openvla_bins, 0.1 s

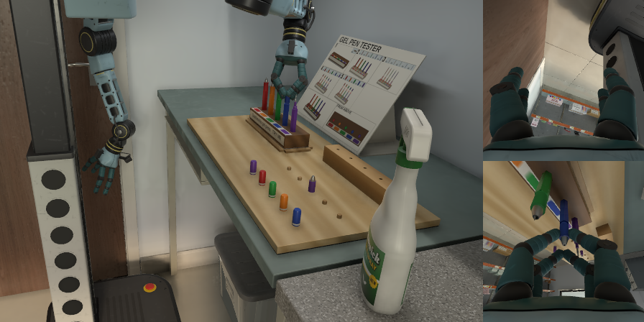R 119 -178 1077, -13 99 -2, 98 12 -17, 8, tips 19 -11 131, 19 14 131, -19 5 130, -19 -6 130. L -530 67 1494, -54 80 25, 54 57 -62, 112, tips 19 66 131, 19 -66 131, -19 -66 131, -19 66 131. Base. Camera 1323, 5 -92 -40

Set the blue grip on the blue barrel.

127 127 130 126 169 147 0 128 128 128 128 128 128 128 128 128 128 128 128 128 128 128 128 128 128 255 128 128 128 128 128 128 128 128 128 128 128 128 128 128 128
